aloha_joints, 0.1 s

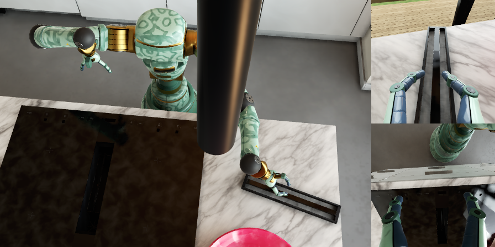R joints 141 65 -83 125 136 -115 -18, 239 -201 188, 0 0 -100, 0 100 0, 83, tips 0 -50 96, 0 49 97. L joints 84 37 -46 44 7 -88 154, 553 482 51, 17 77 -61, 96 -27 -6, 23, tips 0 17 97, 0 -16 96. Torso joints 289. Camera 1041 230 1397, -46 -7 -89, -11 99 -2
[1.470, 0.654, -0.811, 0.767, 0.114, -1.537, 2.692, 0.27, 0.000, 0.017, 0.097, 0.000, -0.016, 0.096, 2.467, 1.136, -1.443, 2.177, 2.370, -2.009, -0.321, 1.00, 0.000, -0.050, 0.096, 0.000, 0.049, 0.097, 0.289]

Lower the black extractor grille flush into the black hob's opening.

[1.448, 0.626, -0.792, 0.704, 0.130, -1.498, 2.701, 0.27, 0.000, 0.017, 0.097, 0.000, -0.017, 0.097, 2.467, 1.136, -1.443, 2.178, 2.370, -2.009, -0.321, 1.00, 0.000, -0.049, 0.096, 0.000, 0.049, 0.097, 0.289]
